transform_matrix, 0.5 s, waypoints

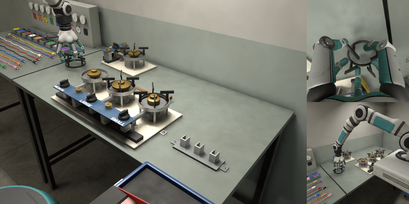R 646 170 57, 0 0 -100, 98 19 0, 81, tips 0 -52 147, 34 -11 144, 28 38 146, -28 38 146, -34 -11 144. Base. Camera -98 -1058 589, 65 56 -51, 65 -76 0
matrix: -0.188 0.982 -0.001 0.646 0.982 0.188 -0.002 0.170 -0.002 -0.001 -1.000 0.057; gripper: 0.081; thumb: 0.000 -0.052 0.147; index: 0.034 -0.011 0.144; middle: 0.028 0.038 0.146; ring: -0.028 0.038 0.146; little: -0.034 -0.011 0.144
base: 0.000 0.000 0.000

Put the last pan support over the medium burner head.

matrix: -0.356 0.934 0.001 0.617 0.934 0.356 0.000 0.071 0.000 0.001 -1.000 0.128; gripper: 0.066; thumb: 0.000 -0.039 0.144; middle: 0.027 0.027 0.144; ring: -0.028 0.026 0.144
